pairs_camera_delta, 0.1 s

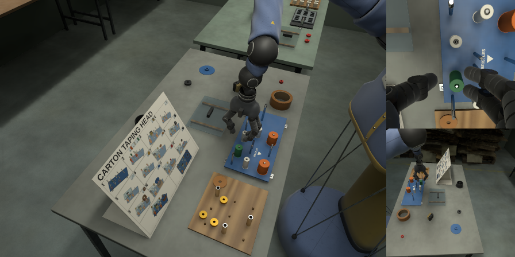R 187 15 1071, 0 70 72, 88 35 -34, 39, tips 0 -31 176, 15 29 178, -15 31 178. Base. Camera 903, 0 -69 -73

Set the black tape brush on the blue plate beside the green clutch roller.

position x=+7 y=-49 z=+36 rotation rx=-0.1 ry=-5.8 rz=-6.2 grip=+16 thumb thumb_x=+0 thumb_y=-7 thumb_z=+0 index index_x=+0 index_y=+8 index_z=+0 middle middle_x=+0 middle_y=+8 middle_z=+0 | base forward=+0 left=+0 turn_left=+0.0
